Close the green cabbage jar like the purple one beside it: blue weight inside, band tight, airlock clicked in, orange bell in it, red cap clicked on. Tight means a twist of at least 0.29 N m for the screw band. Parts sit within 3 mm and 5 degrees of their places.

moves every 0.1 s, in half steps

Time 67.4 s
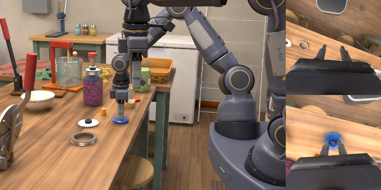C517 R483629581500600500515500401028e538515573 L499562468500600501515501401047e571499437

R502498499500500500492
hold
R502498499500500500492
hold
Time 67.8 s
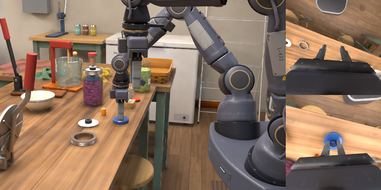C517 R483629581500600500515500401021e538515573 L499562468500600501515501401047e571499437

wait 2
R502492499 L503500488
R500484497 L504504473
R501468492 L506510449498498501500
R501458482 L508514433
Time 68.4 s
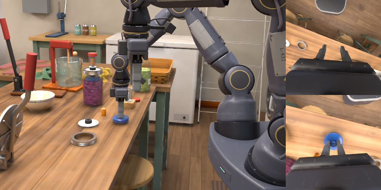C517 R483627581500600500515500401021e539514572 L499563463500600500515500401047e573499435

R500446462500498500500 L507518413500496500500
R498442443500496500500 L506522398
R497440426500496500500 L505524391500496500500
R495442414500496500500 L506524393
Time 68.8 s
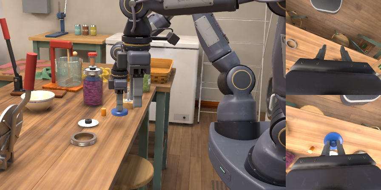C517 R482615570500600500517500401021e545509568 L500568443500600500517500402047e577499428

R495444407500496500500 L508524391500496500500
R495444407500496500500 L508524394500496500500
R496444408500496500500 L507524397500496500500
R496446408498494501500 L506524395498496501500
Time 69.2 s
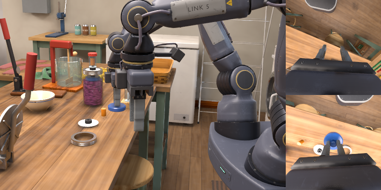C517 R481604551500600501520501402021e548505562 L501573421500600501520501402047e578499423

R496444406498494501500 L508524391498496501500
R496444406500496500500 L508524394
R495444407500496500500 L506524393500496500500
R495444407500494500500 L505524397
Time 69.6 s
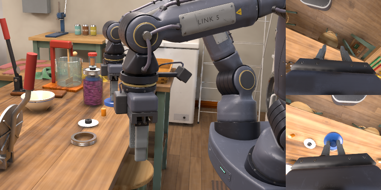C517 R479592531500600500523501403021e548504555 L503579398500600501522501403047e576502419

R495446410 L505520409498496501500
R496444408499496498500 L506516424
R498452420499496498500 L505510445
R497460436498496501500 L504506466
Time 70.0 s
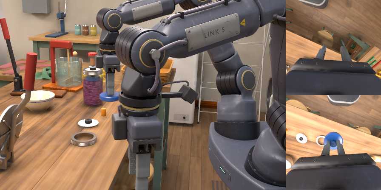C517 R478581512500600500527500404021e546505547 L503582381500600500524500403047e572505415

R498472456 L503502485
R500480472
R501490489 L501498502500498500500
hold
